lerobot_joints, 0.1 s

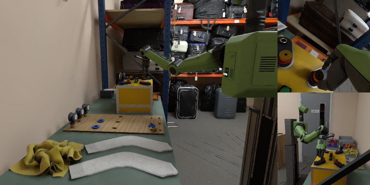R joints 57 57 52 -96 48, 451 -722 240, -1 0 -100, -7 -100 0, 19, tips 12 21 124, 15 67 125, 7 44 74, -10 40 66. Torso joints 674. Base. Camera 491 698 391, 1 -98 -20, -100 0 0
{"j1.pos": 57.2, "j2.pos": 56.6, "j3.pos": 52.2, "j4.pos": -96.5, "j5.pos": 48.2, "grip.pos": 20, "thumb_x.pos": 11.5, "thumb_y.pos": 21.0, "thumb_z.pos": 124.4, "index_x.pos": 15.0, "index_y.pos": 66.8, "index_z.pos": 124.9, "middle_x.pos": 6.7, "middle_y.pos": 43.8, "middle_z.pos": 73.7, "ring_x.pos": -9.9, "ring_y.pos": 40.2, "ring_z.pos": 66.3, "t1.pos": 673.6, "forward.pos": 0.0, "left.pos": 0.0, "turn_left.pos": 0.0}

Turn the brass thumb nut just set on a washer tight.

{"j1.pos": 59.1, "j2.pos": 55.7, "j3.pos": 49.6, "j4.pos": -93.2, "j5.pos": 47.5, "grip.pos": 8, "thumb_x.pos": 15.3, "thumb_y.pos": 25.1, "thumb_z.pos": 124.1, "index_x.pos": 14.9, "index_y.pos": 68.1, "index_z.pos": 124.9, "middle_x.pos": 6.6, "middle_y.pos": 43.8, "middle_z.pos": 73.8, "ring_x.pos": -9.9, "ring_y.pos": 40.2, "ring_z.pos": 65.9, "t1.pos": 673.6, "forward.pos": 0.1, "left.pos": 0.0, "turn_left.pos": 0.0}
